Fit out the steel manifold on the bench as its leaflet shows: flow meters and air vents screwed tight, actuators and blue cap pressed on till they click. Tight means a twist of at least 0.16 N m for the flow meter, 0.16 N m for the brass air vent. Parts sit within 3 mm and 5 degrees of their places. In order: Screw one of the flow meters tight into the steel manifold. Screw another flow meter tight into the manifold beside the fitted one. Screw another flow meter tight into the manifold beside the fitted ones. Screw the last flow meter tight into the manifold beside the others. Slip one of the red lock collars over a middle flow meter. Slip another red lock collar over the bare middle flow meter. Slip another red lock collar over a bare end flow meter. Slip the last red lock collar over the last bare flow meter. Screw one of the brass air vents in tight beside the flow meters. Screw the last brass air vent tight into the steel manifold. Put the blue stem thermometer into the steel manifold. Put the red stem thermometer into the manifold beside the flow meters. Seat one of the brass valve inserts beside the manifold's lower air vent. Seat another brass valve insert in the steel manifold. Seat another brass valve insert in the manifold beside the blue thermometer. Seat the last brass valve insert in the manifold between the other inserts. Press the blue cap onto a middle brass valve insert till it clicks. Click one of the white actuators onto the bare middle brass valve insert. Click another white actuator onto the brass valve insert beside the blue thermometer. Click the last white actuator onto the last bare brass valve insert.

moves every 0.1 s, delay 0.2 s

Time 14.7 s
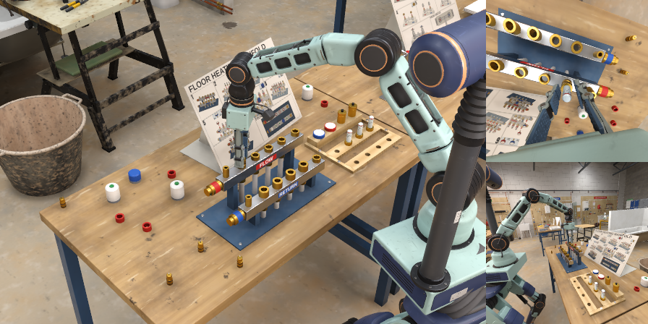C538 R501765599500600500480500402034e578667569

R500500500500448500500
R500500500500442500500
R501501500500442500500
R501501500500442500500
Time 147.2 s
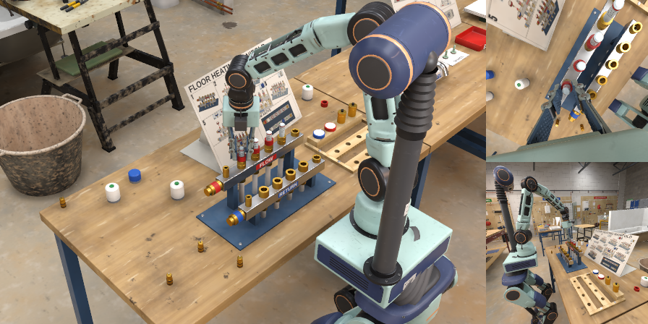C538 R501762599501599513600499499025e571648562

R500500500500500500510
R500500500500500500509
R500499500
hold
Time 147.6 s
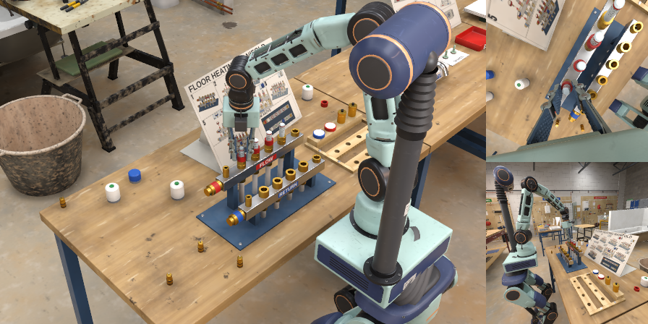C538 R501762599501599513600499499034e571648562

hold
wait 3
R500492500
R500481500500499500507
R501468502
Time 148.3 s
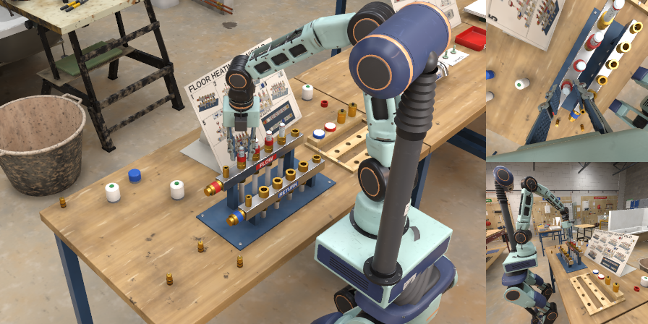C538 R501761599501599513600499499034e572648562

R503461506500500500500
R511466519
R519477533
R525491545501500500500
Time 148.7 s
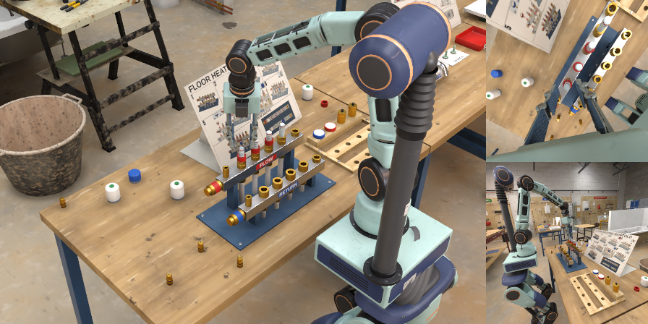C538 R502747601500599514600500500041e577646555

R528501552
R529508553502500500500
R530513553
R529515551502500499500e504506526
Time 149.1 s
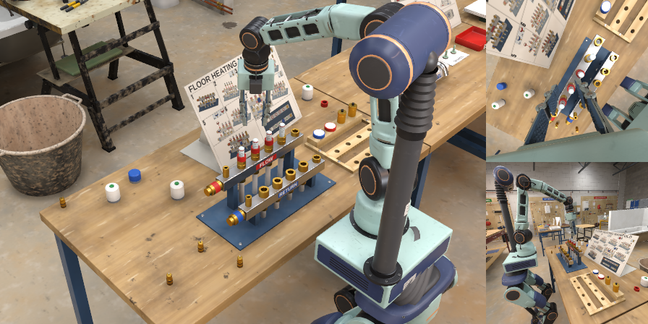C538 R513744621500599514600500499041e578646559

R528517552503500499500
R529518552
R528519551502500500500
R528521549502500500500
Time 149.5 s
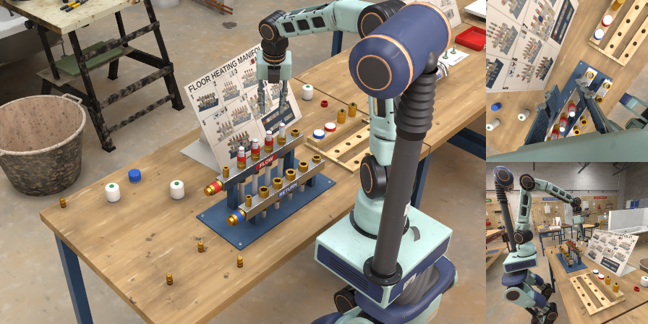C538 R526751644501599517600500500041e579650572

R528522550503500500500
R528522550503500500500
R527522549503500500500e509519534
R527523549
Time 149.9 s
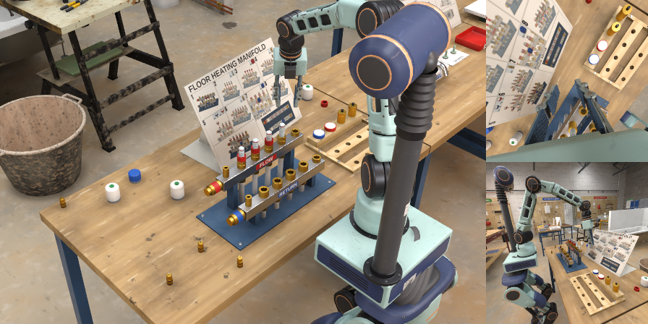C538 R538760666500598519600500500041e581656587

R527524550503500500500
R527525550
R527526549503500500500
R527527549
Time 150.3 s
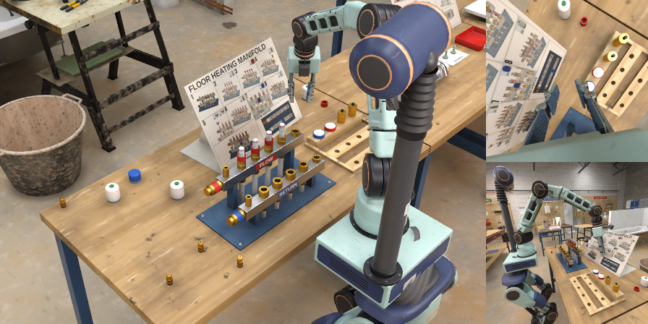C538 R550770687501598521600499500041e585667602

R526527548503500500500
R526527548
R525528547503500500500
R524529544
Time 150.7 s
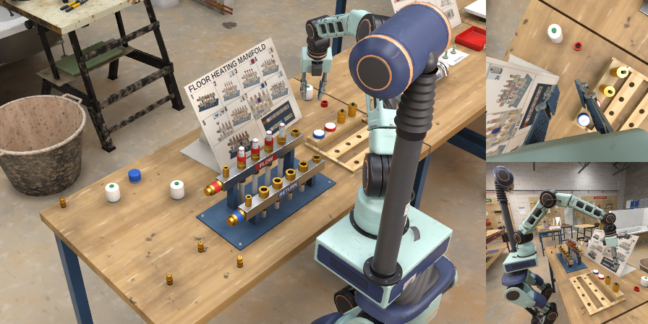C538 R563782708501597523600499500041e588684617

R521528540
R515523530
R508516517
R502507507
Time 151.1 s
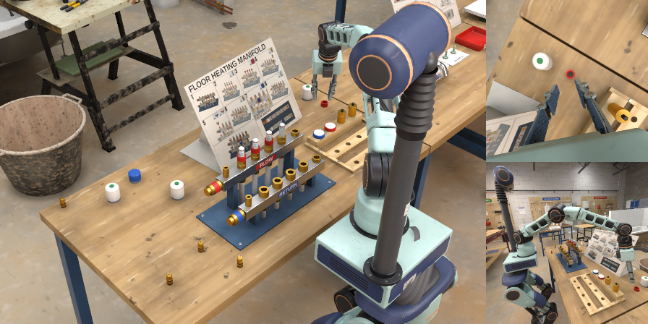C538 R573795727500597524600500500041e589705627

hold
R499500501
hold
hold
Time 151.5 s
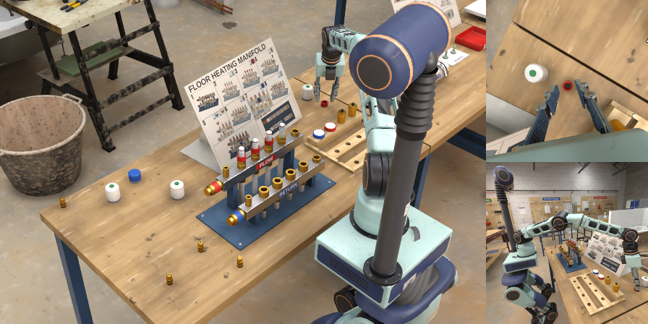C538 R574798730500597525600500500041e589708628

R500505500501501500500
R500510500
R500512500
R499511500
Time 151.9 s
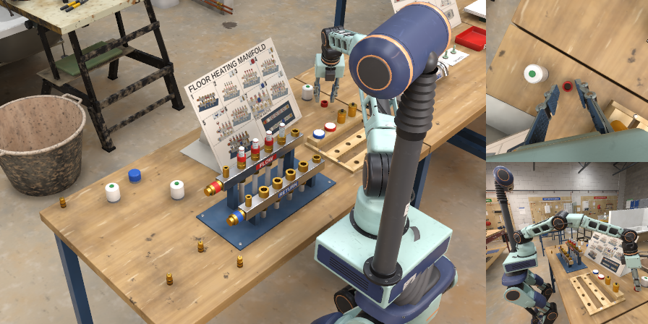C538 R574800730501597526600499499041e589708628

R500506500
hold
hold
R500500500500500500460
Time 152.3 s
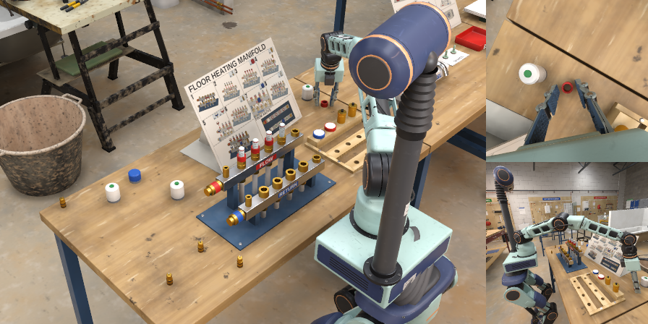C538 R574803730501597526600499499041e589710629

hold
hold
hold
hold
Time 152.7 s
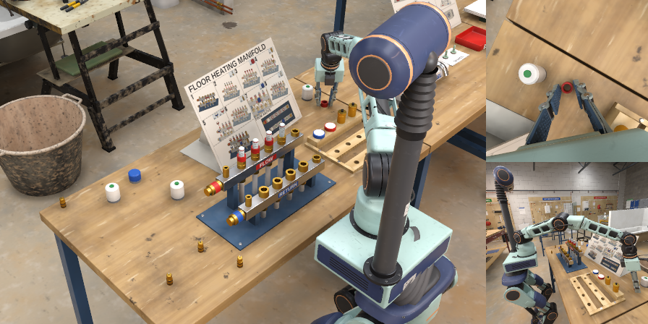C538 R574803730501597526600499499025e589710629

hold
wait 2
R499492499
R498483497
R496470490e505474491
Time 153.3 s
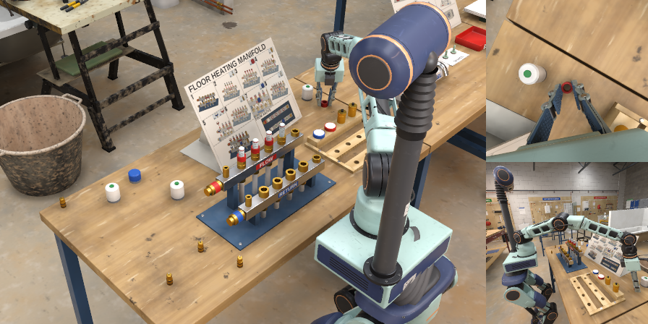C538 R574802730501597526600499499025e589709629

R492462481500501500500
R488458471500503500500
R484460464499504501500
R482464458498504500500
